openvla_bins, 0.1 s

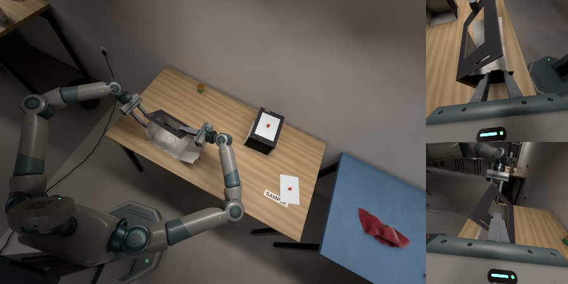R -171 -73 1112, -88 -25 41, 43 -79 43, 0. L -385 -115 1187, 47 65 60, -49 76 -43, 39. Base. Camera 1214, 11 -43 -90

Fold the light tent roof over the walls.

126 130 130 125 135 127 0 128 128 128 128 128 128 61 128 128 128
